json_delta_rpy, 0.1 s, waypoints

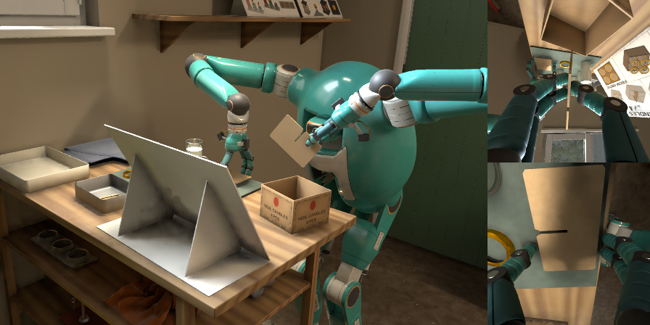R 370 -157 29, 0 -1 -100, -98 -18 0, 90, tips 0 -54 146, 12 53 147, -12 53 147. L 385 164 223, 25 -67 -70, 94 35 0, 0, tips 0 9 145, 12 -6 146, -12 -6 146. Base. Camera 1279 912 546, -63 -71 -32, -76 65 4

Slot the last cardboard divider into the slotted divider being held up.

{"right": {"position": {"x": -0.2, "y": -0.1, "z": 0.1}, "rotation": {"roll": 0.5, "pitch": -0.3, "yaw": -0.3}, "grip": 0.65, "thumb": {"thumb_x": 0.0, "thumb_y": 5.0, "thumb_z": 0.0}, "index": {"index_x": 0.0, "index_y": -4.0, "index_z": 0.0}, "middle": {"middle_x": 0.0, "middle_y": -4.0, "middle_z": 0.0}}, "left": {"position": {"x": 0.1, "y": -0.3, "z": 0.0}, "rotation": {"roll": 0.1, "pitch": -0.2, "yaw": -0.2}, "thumb": {"thumb_x": 0.0, "thumb_y": -16.9, "thumb_z": -9.0}, "index": {"index_x": 0.0, "index_y": 13.8, "index_z": -6.7}, "middle": {"middle_x": 0.0, "middle_y": 13.2, "middle_z": -6.8}}, "base": {"forward": 0.0, "left": -0.4, "turn_left": 0.0}}
